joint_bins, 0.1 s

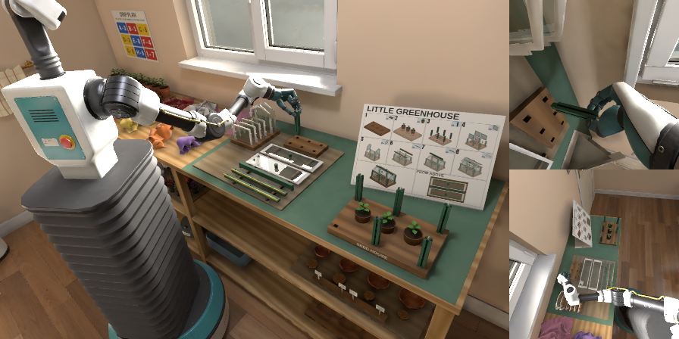R joints 40 26 54 -30 -66 7, 532 -622 924, -35 -64 -69, 88 -48 0, 13, tips 15 31 124, 24 60 125, 6 59 126, -10 41 57, -21 40 52. Torso joints 354. Base. Camera -755 -760 1555, 79 22 -58, 18 -97 -13

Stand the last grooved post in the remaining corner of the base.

124 130 134 130 127 126 0 128 128 128 128 128 128 128 128 128 128 129 128 128 128 128 128 128 128 128
